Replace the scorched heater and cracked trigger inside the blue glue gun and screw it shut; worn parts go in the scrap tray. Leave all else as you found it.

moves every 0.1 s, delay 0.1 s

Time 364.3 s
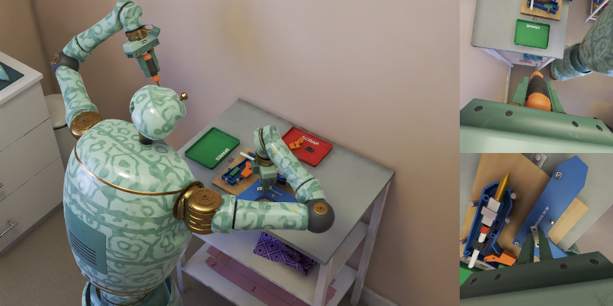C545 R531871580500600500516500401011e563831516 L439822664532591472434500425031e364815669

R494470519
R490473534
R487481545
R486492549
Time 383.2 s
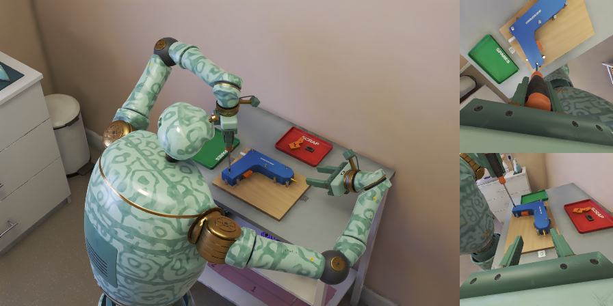C545 R567852575427541555560500580056e570848485 L502835594500600500521500402031e454787648

L500499497500443500500
L501499498500441500500
L501499498500440500500
L502499499500440500500
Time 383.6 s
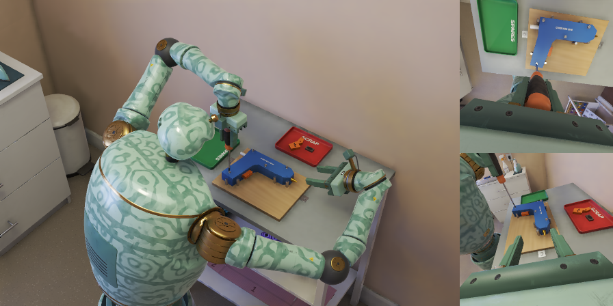C545 R567852575427541555560500580056e570847485 L502835593500600500587500450031e455788648

L502500499500440500500
L502500499500440500500
L502499500501440499500e505506501
L502499501501441499500
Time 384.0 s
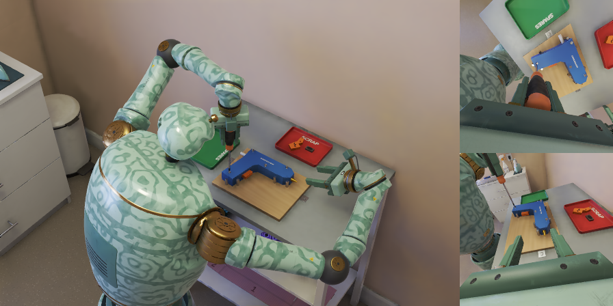C545 R567852575427541555560500580056e570847485 L504835593500600500594500534031e457790648

L501499501500441500500
L500500501500440500500
L500499502500440500500
L500499502500440500500
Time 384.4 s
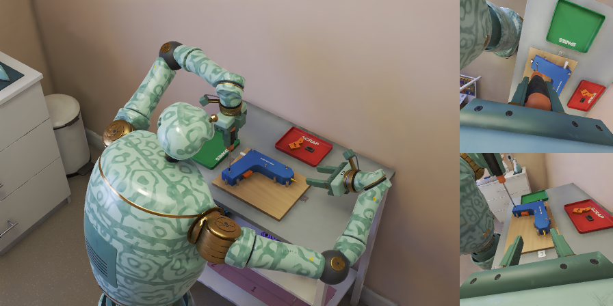C545 R567853575427541555560500580056e570847485 L504835593500600500535500594031e458792648

L500500502500440500500
L499500502501440500500
L499499502500440500500
L498499502500440500500
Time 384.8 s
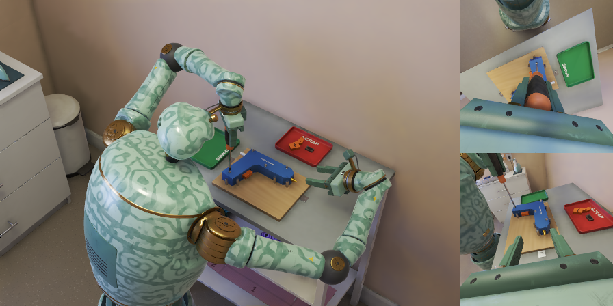C545 R567852575427541555560500580056e570847485 L504835594500600500451500587031e459794649

L498500502500440500500
L497500501500440500500
L497501500500440500500
L497502500500444501500
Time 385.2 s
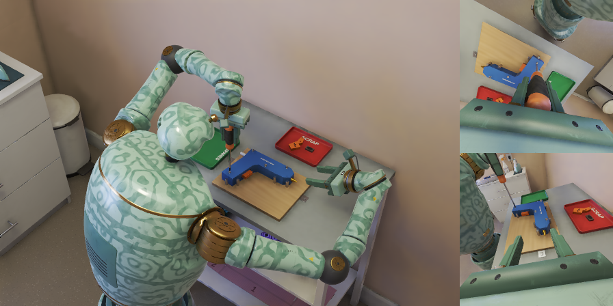C545 R567852575427541555560500580056e570847485 L503835595500600500402500519031e459797650

L498505500500465501500
L499507499500490500500
L500505499500521500500
L501504500500546500500
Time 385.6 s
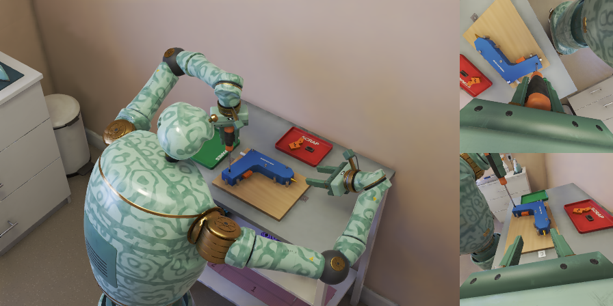C545 R567852575427541555560500580056e570847485 L503836595500600500400500500031e460799651

L502504500500559500500e498497500
L502503499500561500500e500497499
L502504498500561500500
L501504498500561500500
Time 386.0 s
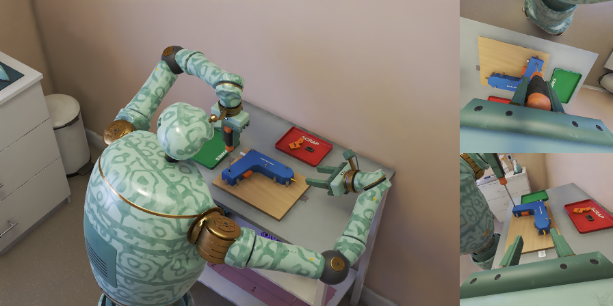C545 R567853575427541555560500580056e570848485 L504837595500600500434500575031e459796650

L500503497500561500500
L500503497500561500500
L500504497500561500500
L499504498500561500500
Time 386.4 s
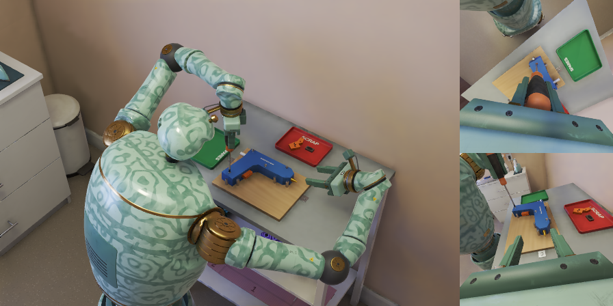C545 R567852575427541555560500580056e570848485 L504837594500600500514500599031e459793649

L498504498500562500500
L498504498500562500500
L498504499500561501500
L498504499500561501500
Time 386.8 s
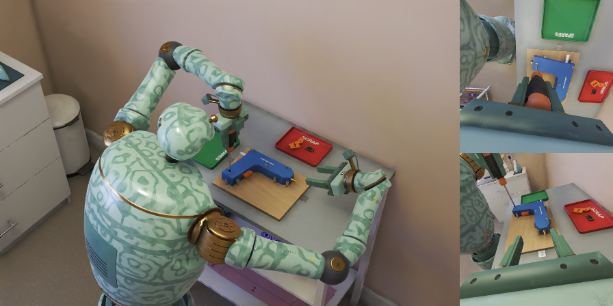C545 R567852575427541555560500580056e570848485 L504837593500600500585500553031e458791648

L497504500500561500500
L497504500500561500500
L497504501500561500500
L497504501500561501500
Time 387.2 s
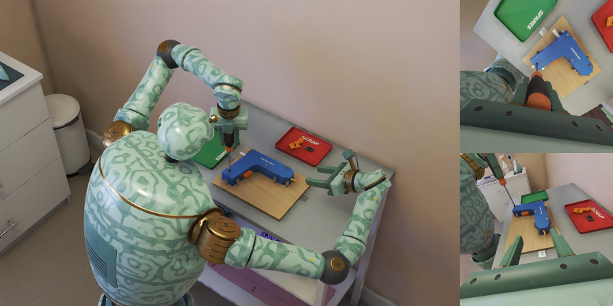C545 R567852575427541555560500580056e570848485 L503837593500600500596500470031e456790648

L498504501500561501500
L498504502500562500500
L498504502500562500500
L498504502500557500500
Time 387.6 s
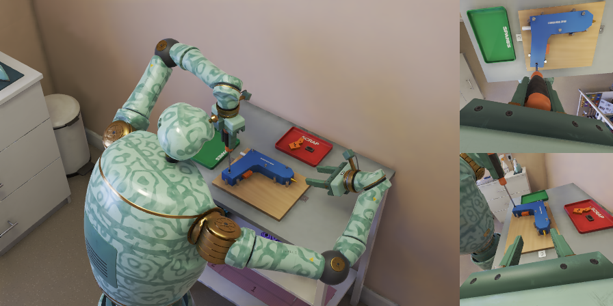C545 R567852575427541555560500580056e571848485 L502837593500600500539500408031e455789648

L499504501500537500500
hold
L500504500500504501500
hold
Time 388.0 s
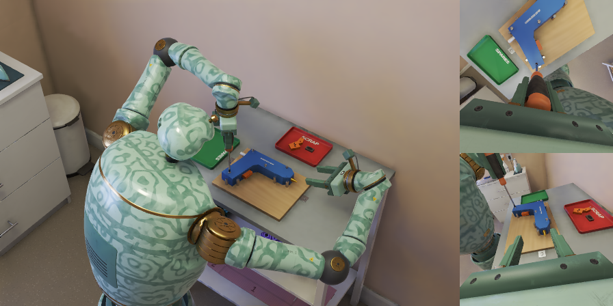C545 R567852575427541555560500580056e570848485 L502837594500600500508500400031e454788648

hold
L499498500
L499494500500497500500
L499493499500476500500
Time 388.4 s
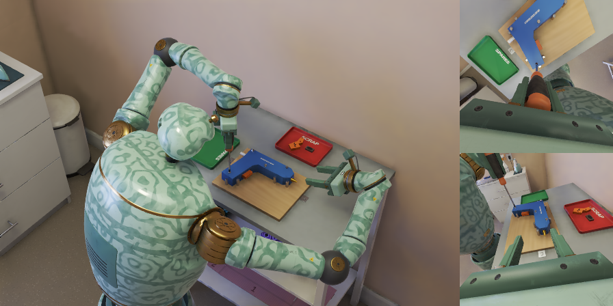C545 R567853575427541555560500580056e571848485 L502836594500600500509500400031e454788648

L500496498500454500500
L501499497500443500500
L502500498500441500500
L501499498500440500500
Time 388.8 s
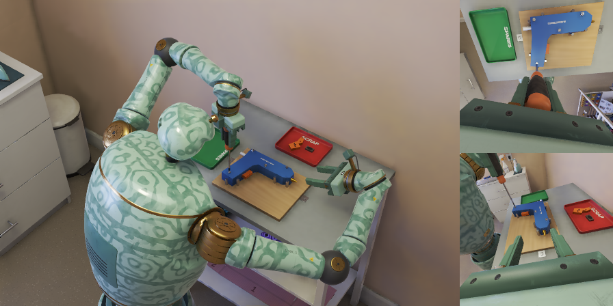C545 R567852575427541555560500580056e571848485 L502835593500600500574500433031e455788648

L501499499500440500500
L502499499500440500500
L502500500501440500500
L502500500501440500500
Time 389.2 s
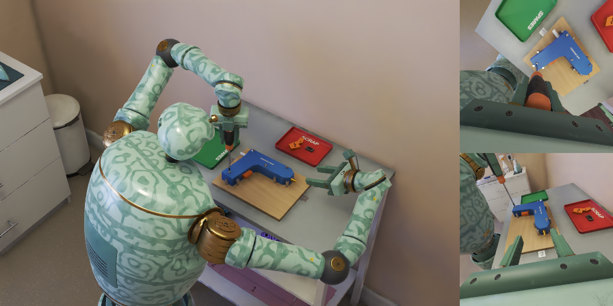C545 R567852575427541555560500580056e571848485 L503835593500600500599500513031e456789647

L502499500500440499500
L501499501500440499500
L500499502500440500500
L500500502500440500500
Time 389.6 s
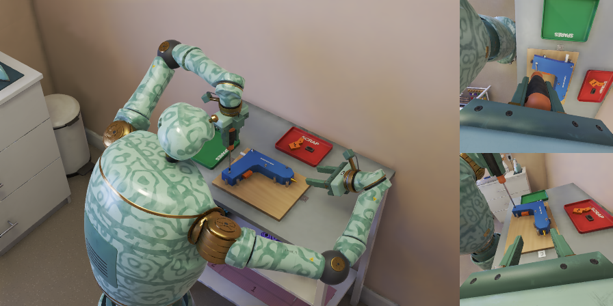C545 R567852575427541555560500580056e571848485 L504835593500600500554500584031e457790648

L501500502500441500500
L500500502500441500500
L499499502500440500500e502507503
L498499502501440500500
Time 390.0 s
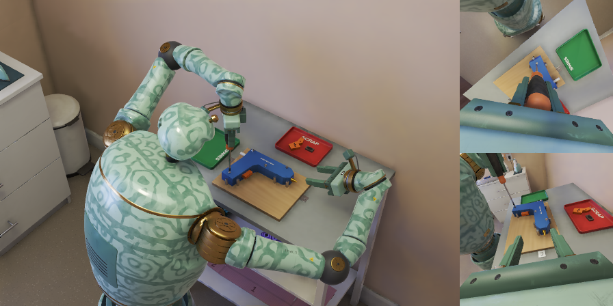C545 R567852575427541555560500580056e570848485 L504835594501600500472500596031e458793649

L498499501500440501500
L498499501500440500500
L497500501500440500500
L497501501500440500500
